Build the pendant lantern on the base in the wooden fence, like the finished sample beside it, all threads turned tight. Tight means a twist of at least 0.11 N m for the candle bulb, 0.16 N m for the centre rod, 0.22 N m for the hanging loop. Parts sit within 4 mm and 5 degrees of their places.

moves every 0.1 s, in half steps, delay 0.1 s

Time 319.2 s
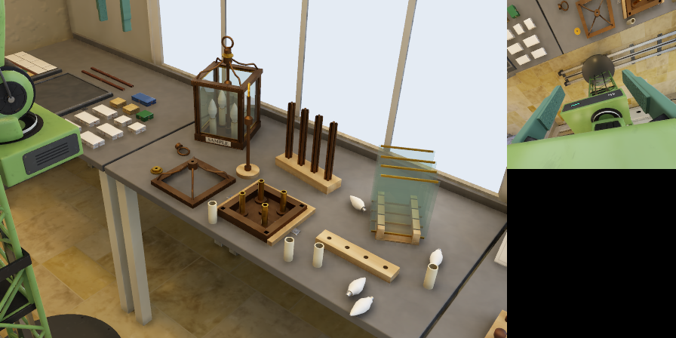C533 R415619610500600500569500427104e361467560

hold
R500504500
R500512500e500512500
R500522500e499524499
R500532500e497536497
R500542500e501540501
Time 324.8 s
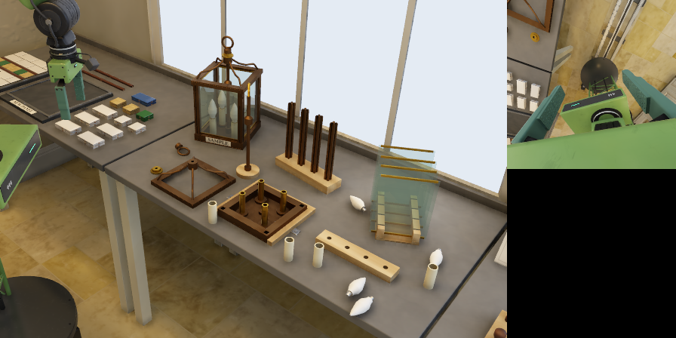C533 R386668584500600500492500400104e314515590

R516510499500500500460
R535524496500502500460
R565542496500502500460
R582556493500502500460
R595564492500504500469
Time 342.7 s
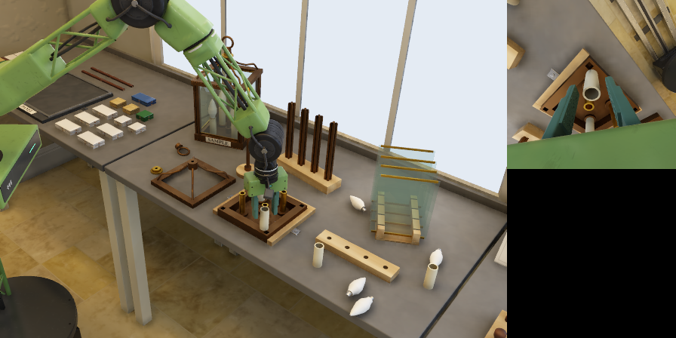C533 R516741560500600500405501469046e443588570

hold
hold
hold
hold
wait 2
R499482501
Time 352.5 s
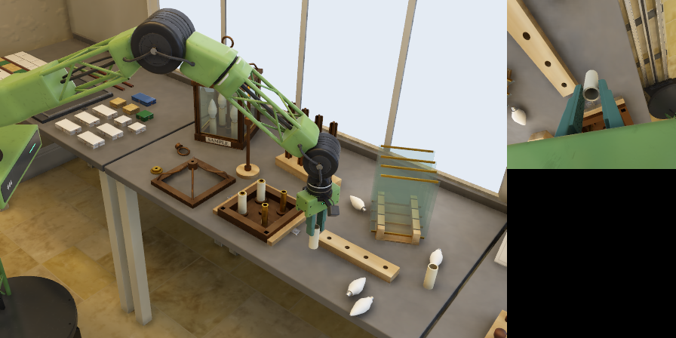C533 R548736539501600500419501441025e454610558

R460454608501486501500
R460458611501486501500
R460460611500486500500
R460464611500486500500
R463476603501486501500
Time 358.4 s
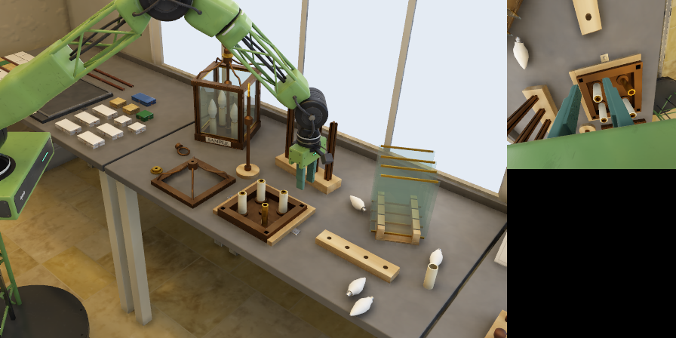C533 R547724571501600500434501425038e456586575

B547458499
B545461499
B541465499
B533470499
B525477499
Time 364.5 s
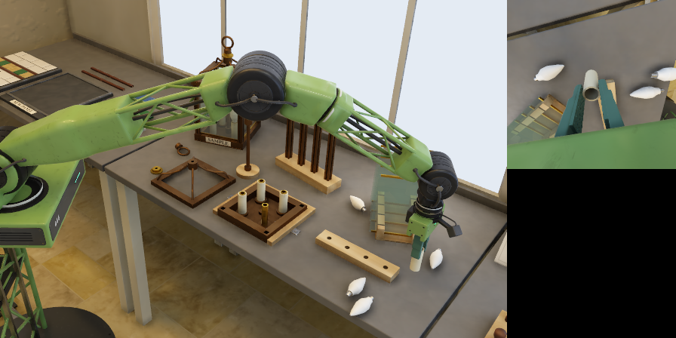C533 R610737516501600500438501421025e508625529

R414480549499488501500
R408480552501488501500
R403480555501486501500
R397480557501484501500
R393478562500484500500
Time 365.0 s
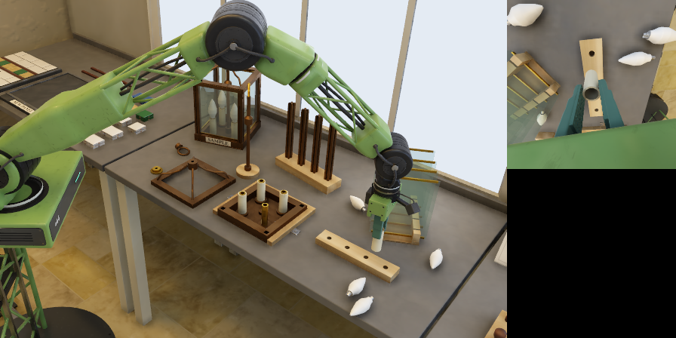C533 R586732530501600500448501414025e496599537

R391478560499486501500
R390478562500486503500
R391480560501484501500
R391478560501484501500
R391476563500484503500
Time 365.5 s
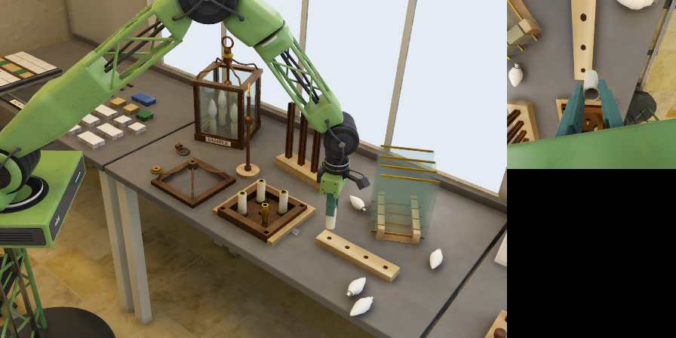C533 R557726546502600500461501408025e482577547

R391480563500484503500
R390482562501484501500
R391486560501484501500
R397494557500486500500
R411506552500488500500
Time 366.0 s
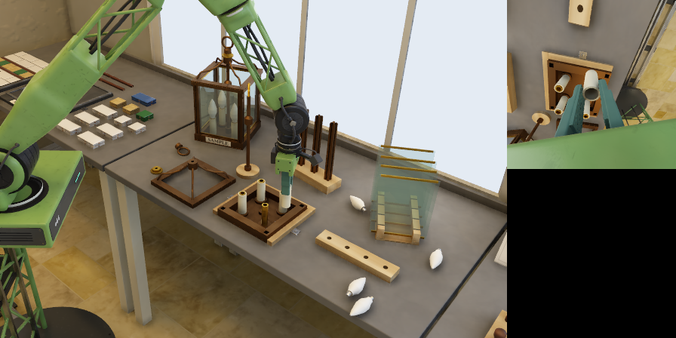C533 R528721563501600500475501403025e466561557

R440520536500492503500
R469526519500496503500
R487518507501498501500
hold
R500500500
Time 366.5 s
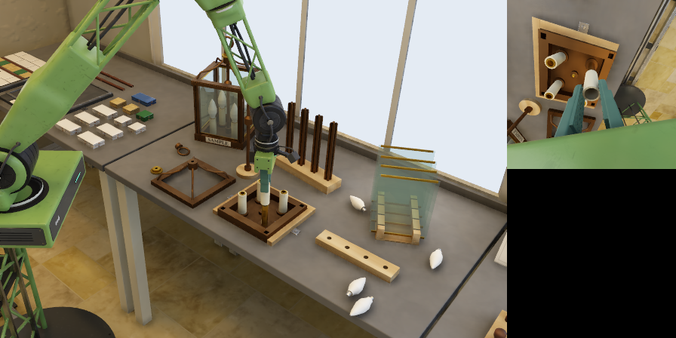C533 R516725570501600501480501402025e463559563

hold
hold
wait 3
R500502500
R501506499
R501510499
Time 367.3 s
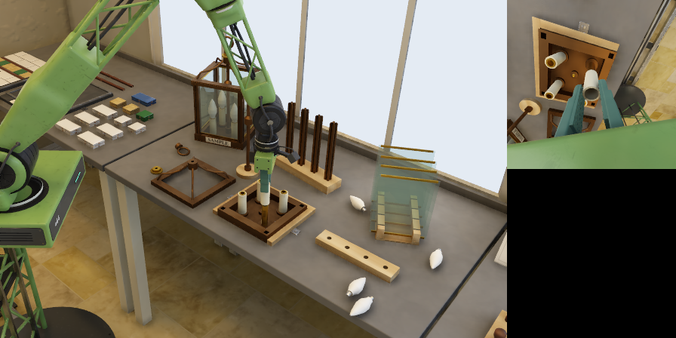C533 R516726570501600501480501402025e464559563

R500512500
R500512500
R500510500
R500506500
hold
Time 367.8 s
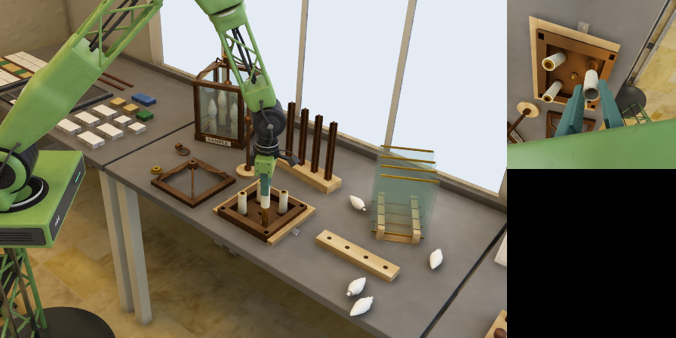C533 R516729569501600501480501402025e466561563

hold
R500518500
R500534500
R500548500
R500550500
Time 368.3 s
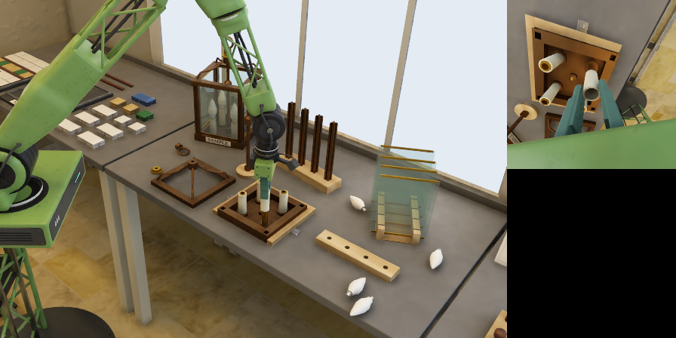C533 R516732570500600501480501402025e468564564

R500548500
R500540500
R500528500
R500520500
R500510500
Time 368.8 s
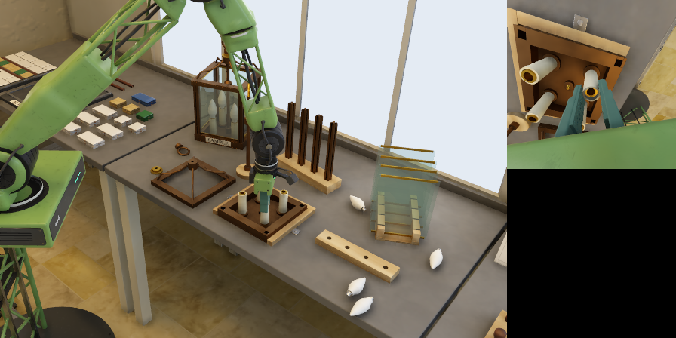C533 R516744570501600501480501402025e476572565

R500504500500500500513
hold
hold
hold
hold
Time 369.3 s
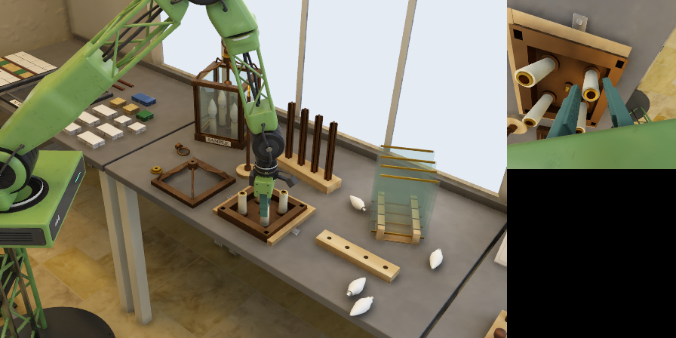C533 R516745570501600501480501402038e477573565

hold
R500480500
R501462499500502500511
R511452495501508499500
R529458486503516497500
R554470473507534499500
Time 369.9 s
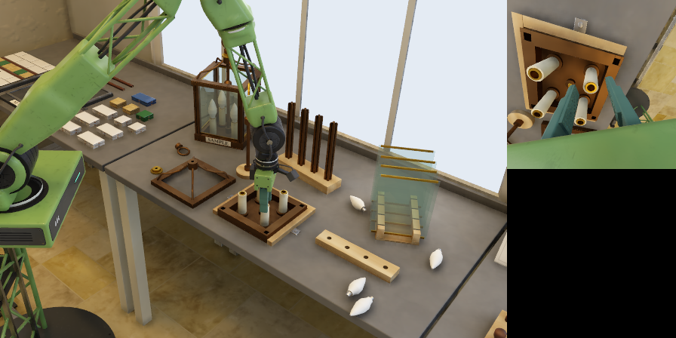C533 R517739569501600501478501402049e473568564

R579484460510550502500
R597502451514560506500
R607510447518566507500
R613514447523568506500
R613516447525566506500
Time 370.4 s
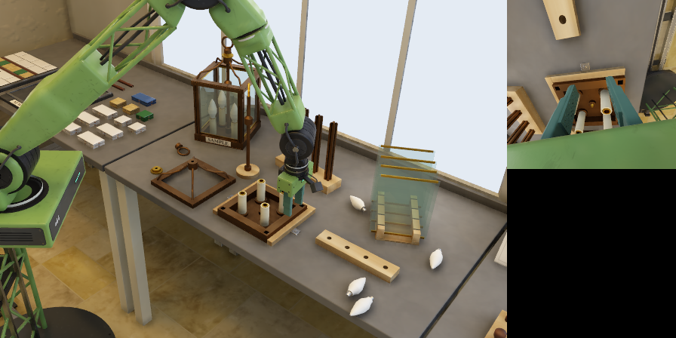C533 R539735558501599511437509423049e478573551

R614516448525562506500
R614516448528560506500
R616516450531560506500
R617514448534558506500
R617514448537554506500
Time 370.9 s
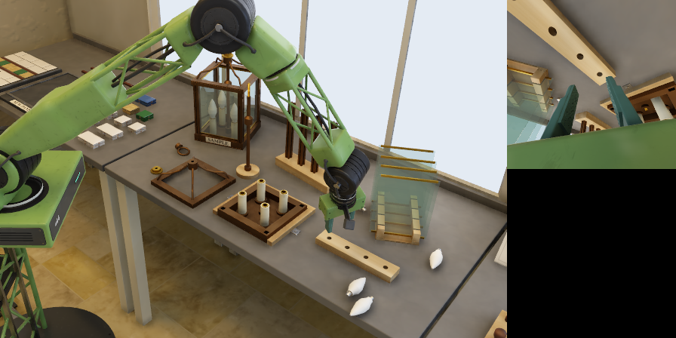C533 R569739544507594533405516475049e491591533

R617514448538550505500
R620514449541548502500
R621512450542546501500
R621512450542542501500
R618514456542536498500
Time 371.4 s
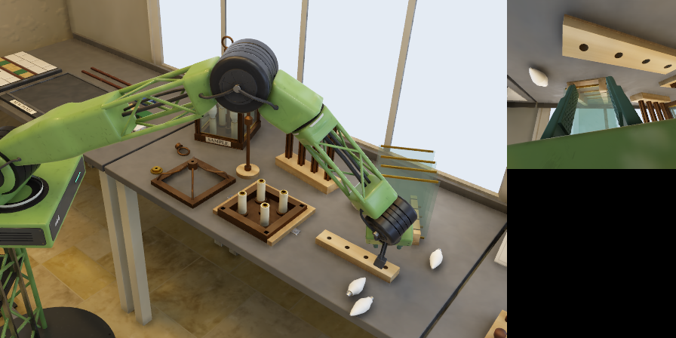C533 R601742530523578558404510525049e502616514

R608518468538528496500
R592520483531522495500
R566522500520512495500
R541520511511506495500
R520512512
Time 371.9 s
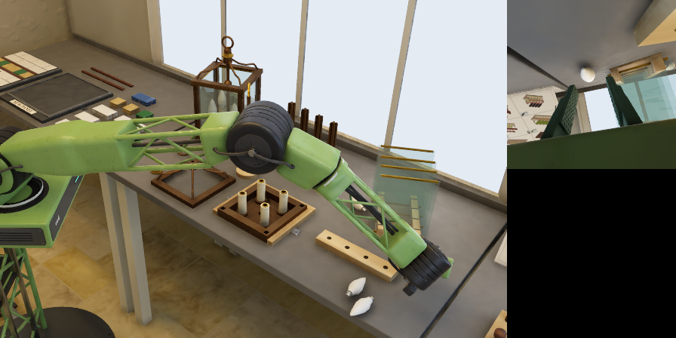C533 R626747523539558571412500548049e510645504

hold
hold
hold
hold
hold
hold
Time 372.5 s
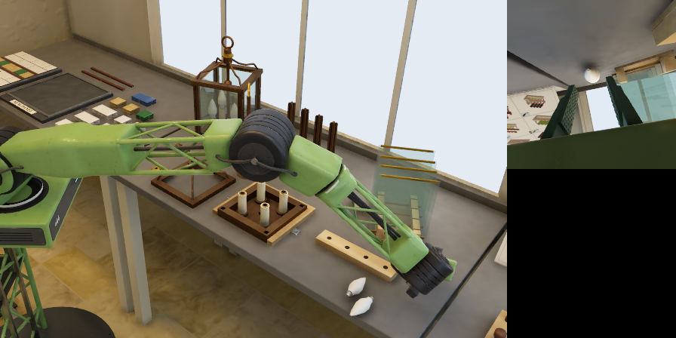C533 R629748524541556572413500549049e511648505

R507512516
R515522530
R520532541
R520528539
R518524533
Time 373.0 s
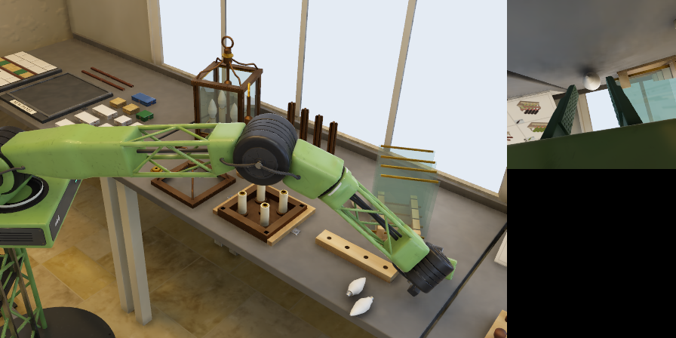C533 R632753531540556572413500549049e512653508

R512518521
R505506509
hold
R500500500500500500479
hold
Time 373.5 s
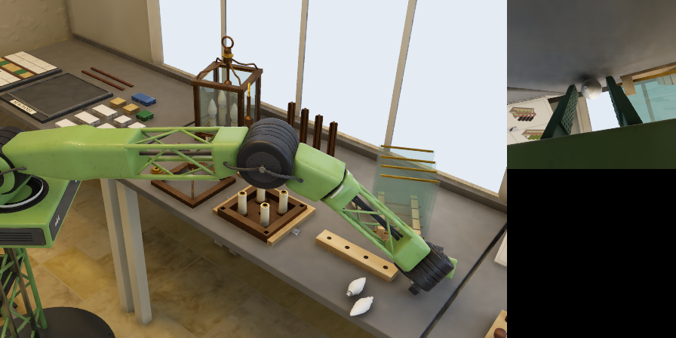C533 R634756534540556572413500549048e514657511

hold
hold
hold
hold
R499482501
R493462501499496496500
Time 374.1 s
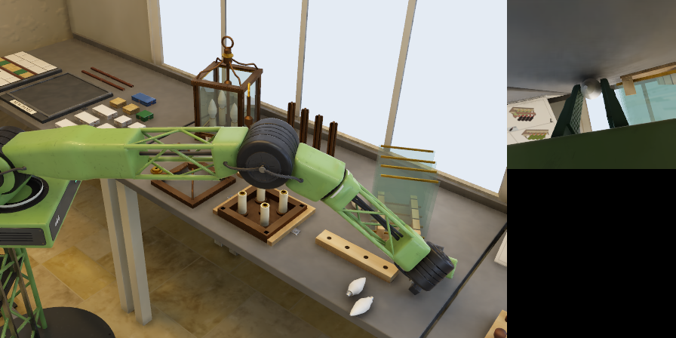C533 R634756534540556572413500549031e514657511

R470446504490486487500
R448444506482476478500
R426446510475468471500
R412452510471460467500
R406460510470454465500
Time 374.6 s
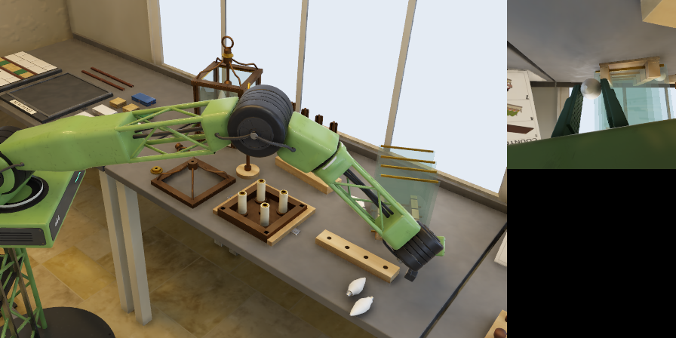C533 R622742536538559571407523530031e509638512

R406466510471452464500
R406470512472452463500
R405472517472450463500
R405474519474448461500
R408478522475448463500
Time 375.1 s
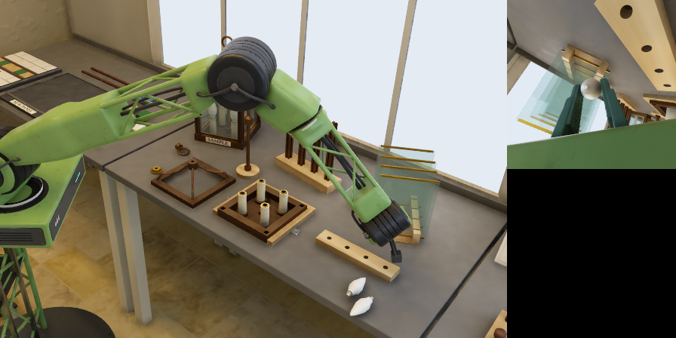C533 R597733540529566569419556480031e500612515

R409478527477446461500
R409480532478444463500
R409484535478442463500
R412486538481442463500
R413488539482440461500
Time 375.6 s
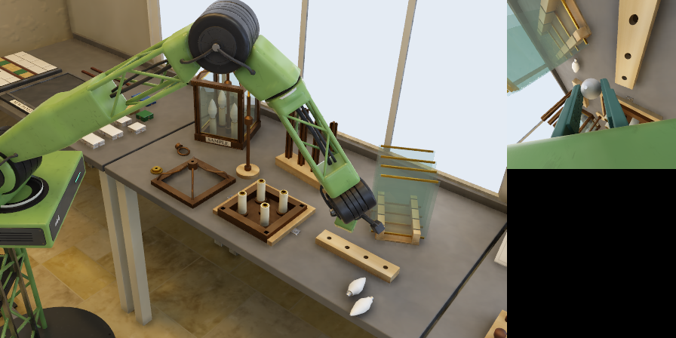C533 R573728548520572567464569437031e490594520

R414490541484440463500
R416490545485440464500
R417490547485440464500
R416492545488438464500
R417492544491438464500
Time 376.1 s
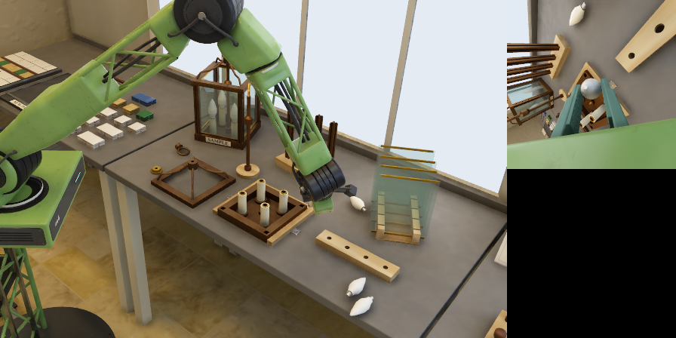C533 R550725559510576564527560425031e483581528

R420492544492438466500
R420490544492438466500
R419490542492438466500
R420492541495438466500
R421492542496436467500
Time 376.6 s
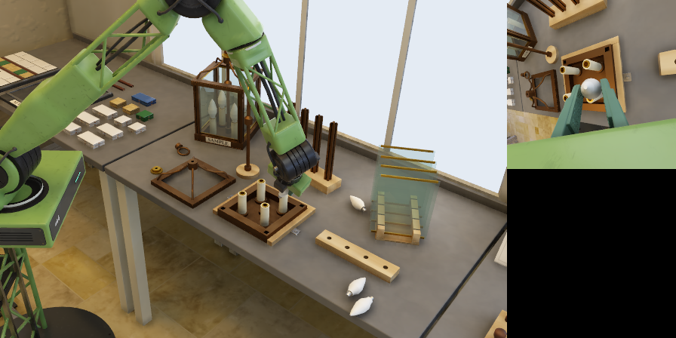C533 R528723571499579561580537453031e476571537

R421492542499436467500
R421496540499436467500
R424500540501436469500
R429506538502440473500
R436516534502446479500
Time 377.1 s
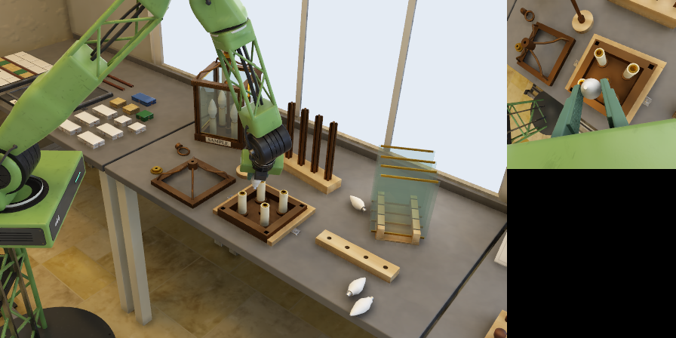C533 R507722582489582557599508508031e469564547

R454524522503462489500
R474526514501478496500
R489518503
R497506500500498500500
hold
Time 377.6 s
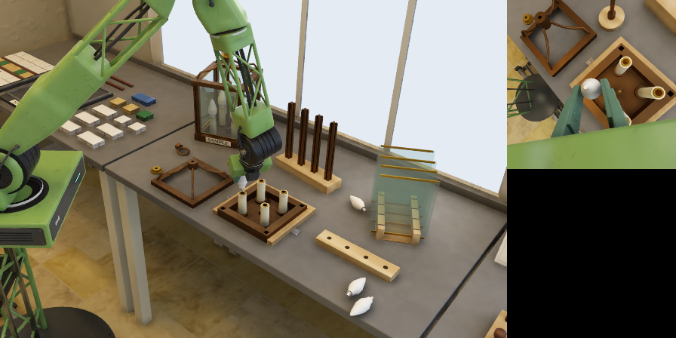C533 R499727587482582554595500532031e471566552

hold
hold
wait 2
R499502501
R500508503
R501512501
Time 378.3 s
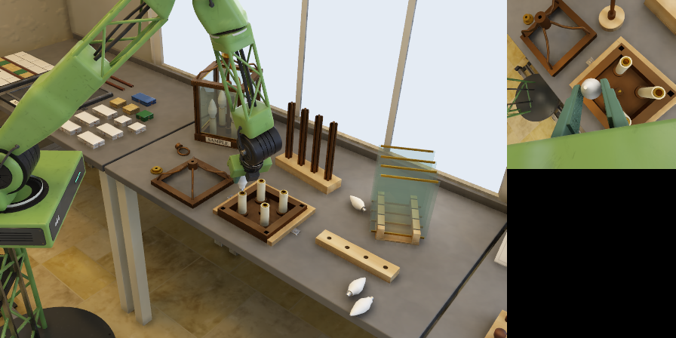C533 R499727587482582554595500532031e471566552

R500512500
R500510500
R500512500
R500510500
R500506500
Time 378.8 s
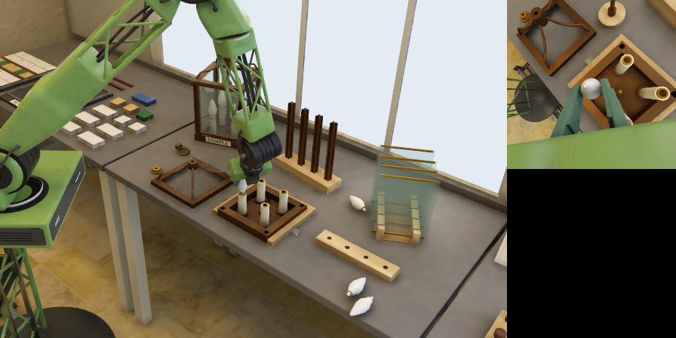C533 R499731587482582554595500532031e474569552

R500500500
hold
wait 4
R499500501500500500513
hold
hold
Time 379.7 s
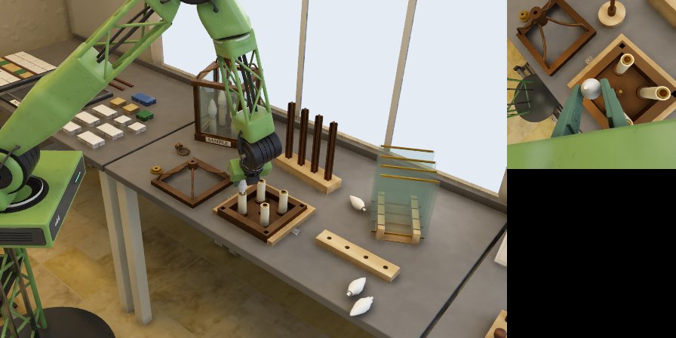C533 R499731587482582554595500532031e474569552

hold
R501500499499498499500
R501500499493490493500
R500502497486482483500
R500504497476468473500
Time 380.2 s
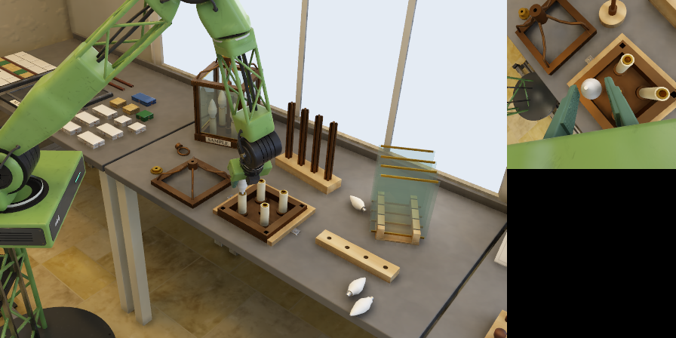C533 R499731587482583552594499535044e473568553

R501504496468458467500
R503502497464454468500
R502500493465456472500
R503500494469462480500
R503500497475470485500
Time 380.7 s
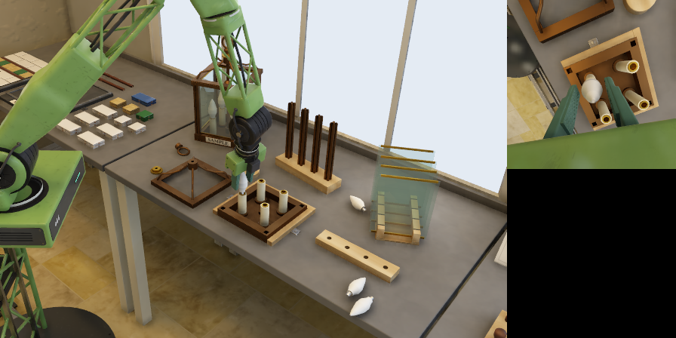C533 R499731585492597523573490567044e465561566

R503500497479474490500
R501500496483478491500
R500500497485482493500
R500500497487486496482
hold
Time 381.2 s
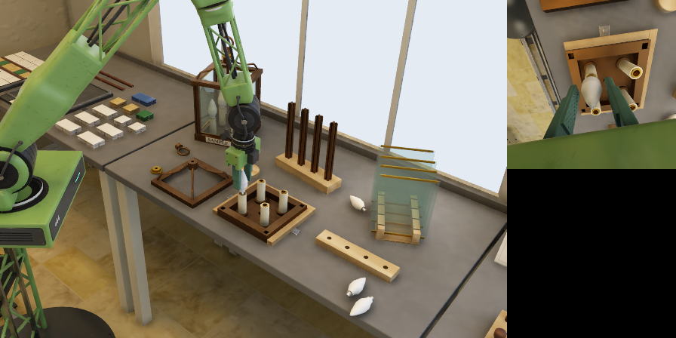C533 R500731584499600503555498584044e462559574

hold
R500500500
hold
hold
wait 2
R500500500500534500500
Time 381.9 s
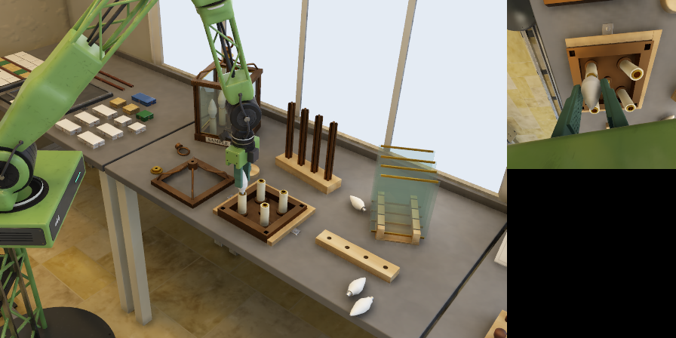C533 R500731584500600500552500585030e461559576

R500500500500568500500
R499500501500582500500
R499500501500582500500
R499500501500582500500
R500500500500582500500
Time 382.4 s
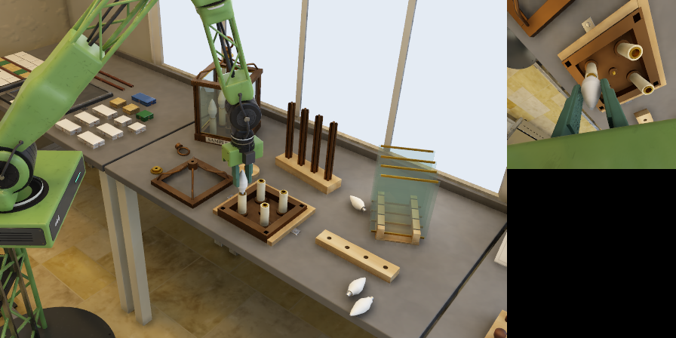C533 R500731584500600500589500545030e461559576

R499500501500582500500
R499500501500584500500
R499500501500584500500
R499500501500582500500
R500500500500582500500
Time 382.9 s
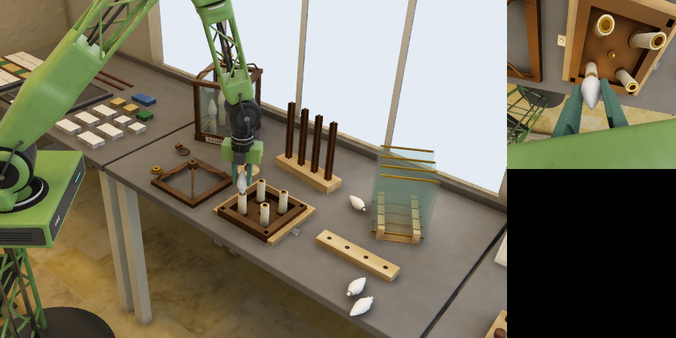C533 R500731584500600500595500470030e461559576

R500500500500582500500
R500500500500582500500
R499500501500584500500
R499500501500584500500
R500500500500582500500
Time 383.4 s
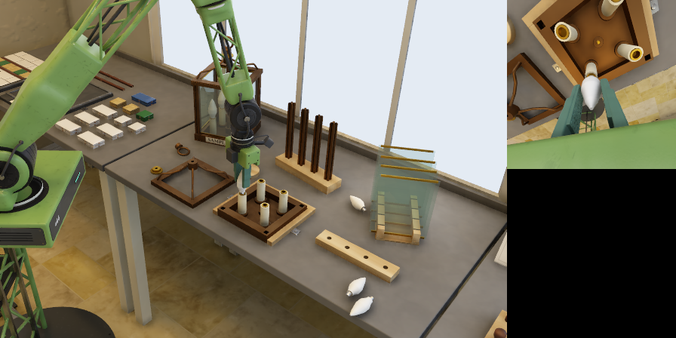C533 R499732584500600500548500412030e461559576

R500500500500582500500
R500500500501582499500
R500500500500582500500
R500500500500584500500
R500500500501584499500
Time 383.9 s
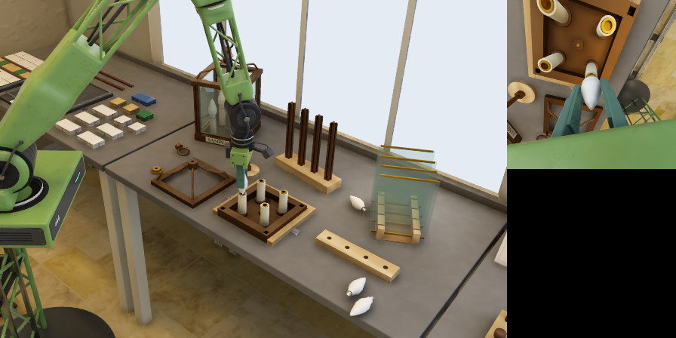C533 R499732584500600500474500404030e462559576

R500500500500582500500
R500500500500582500500
R500500500501582499500
R500500500500582500500
R500500500500582500500
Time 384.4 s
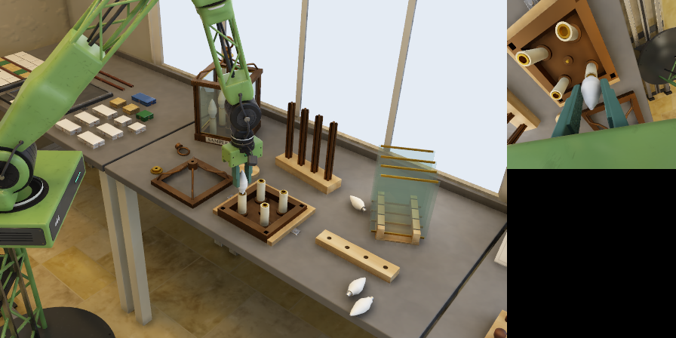C533 R499732584500600500414500449030e462559576

R500500500501584499500
R500500500501584499500
R500500500500582500500
R500500500500582500500
R500500500500582500500
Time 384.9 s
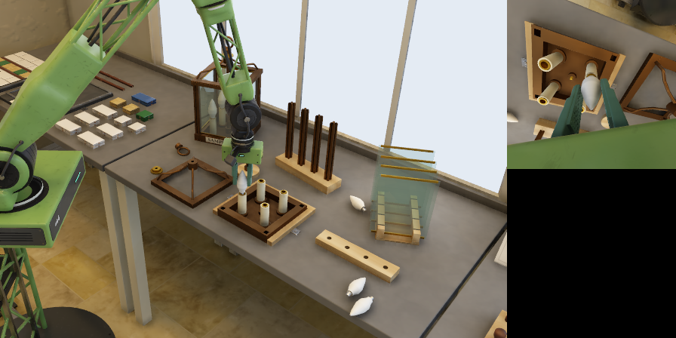C533 R500732584500600500403500524030e462560576

R499500499500582500500
R499500499500582500500
R499500499500578500511
R499500499500548500500
R499500501500518500500
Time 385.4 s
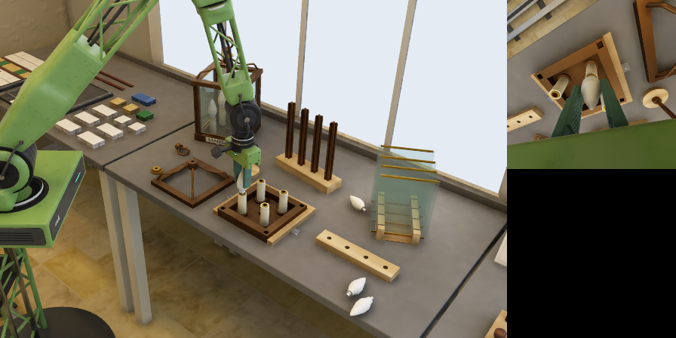C533 R500732584500600500445500584031e462560576

hold
R500500500
hold
hold
hold
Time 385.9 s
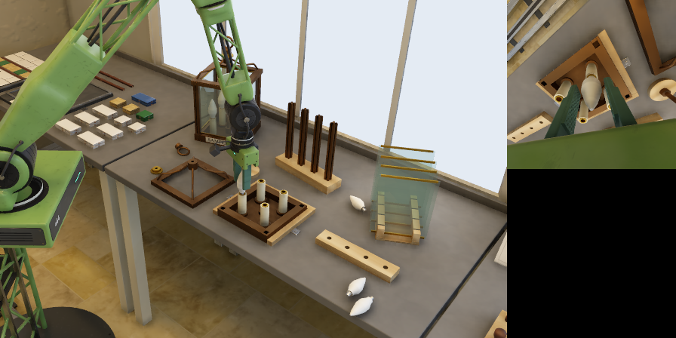C533 R499732584500600500452500588042e462559576

R500500500500468500500
R500500500500434500500
R500500500500422500500
R500500500500422500500
R500500500500422500500
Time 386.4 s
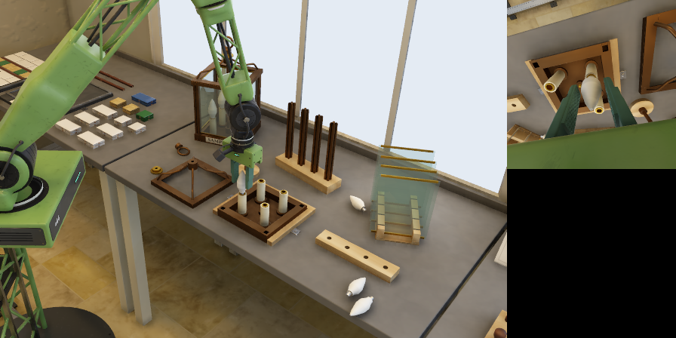C533 R499732584500600500419500558042e462559576

R500500500500422500500
R500500500500422500500
R500500500500422500500
R500500500500422500500
R500500500500422500500
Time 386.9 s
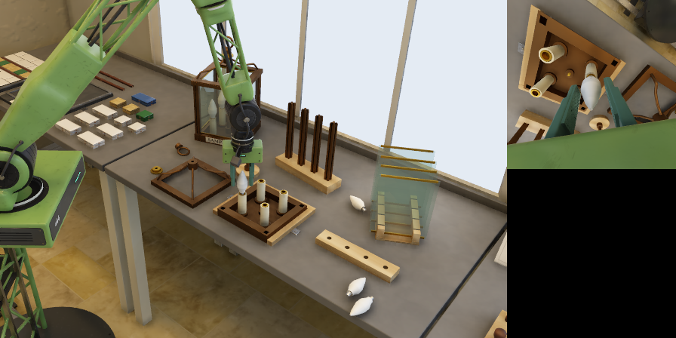C533 R499732584500600500401500489042e462559576

R500500500500422500500
R500500500500422500500
R500500500500422500500
R500500500500422500500
R500500500500422500500
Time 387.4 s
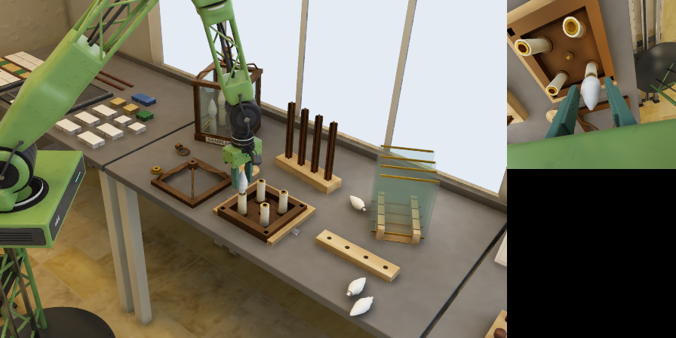C533 R499732584500600500433500426042e462560576

R500500500500422500500
R500500500500422500500
R500500500500422500500
R500500500500420500500
R500500500500420500500
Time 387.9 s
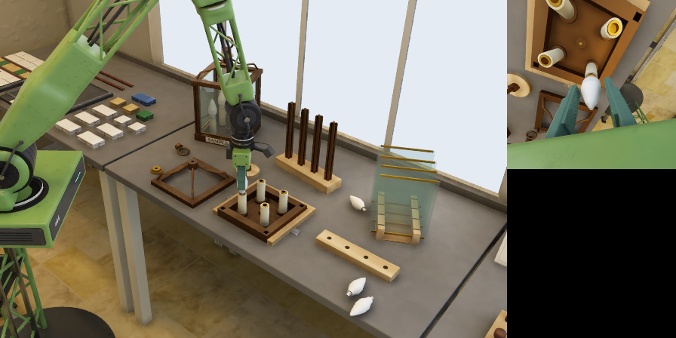C533 R499732584500600500500500400042e462560576

R500500500500422500500
R500500500500422500500
R500500500500422500500
R500500500500422500500
R500500500500422500500
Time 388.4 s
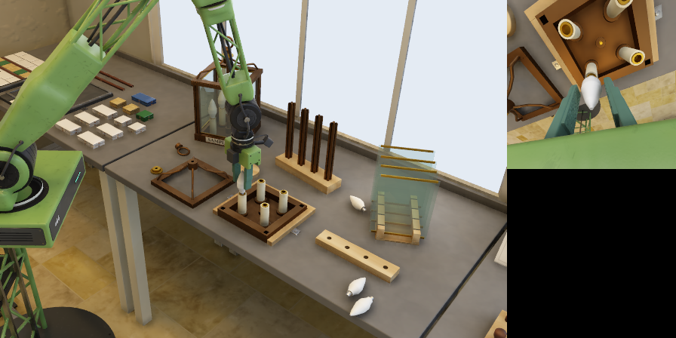C533 R499732584500600500567500426042e462560576

R500500500500422500500
R500500500500422500500
R500500500500422500500
R500500500500422500500
R500500500500422500500
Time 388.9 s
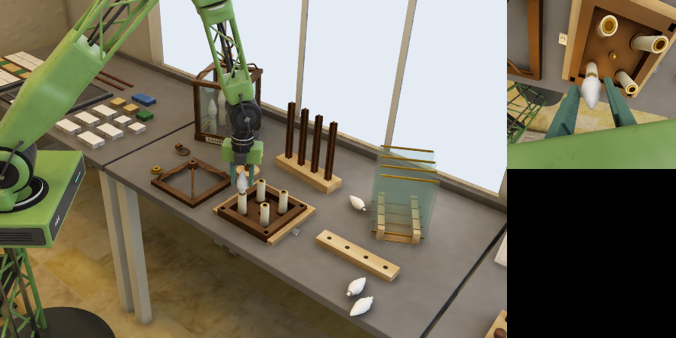C533 R499732584500600500599500489042e462560576

R500500500501422499500
R500500500501422499500
R500500500500422500500
R500500500499428499485
R500500500499454499500
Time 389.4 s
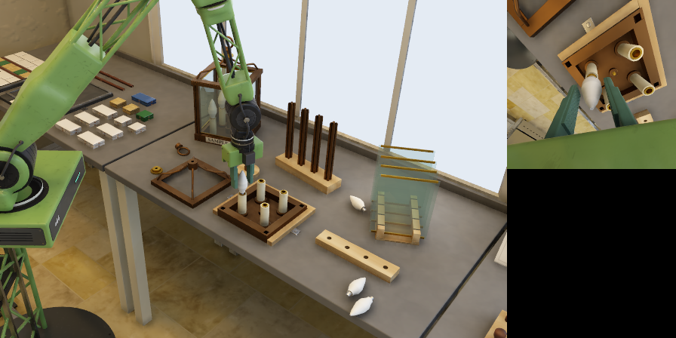C533 R500732584500600500582500558042e462559576

hold
hold
R500500500500506500500
R500500500501532501495
R500500500501562501500
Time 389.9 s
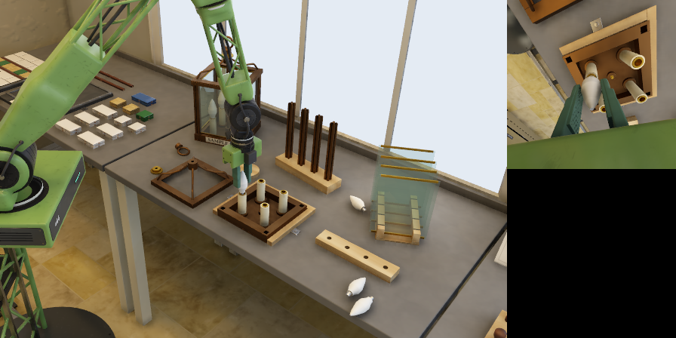C533 R500732584500600500576500565030e462559576

R500500500500576500500
R500500500500578500500
R500500500500578500500
R500500500500578500500
R500500500500578500500
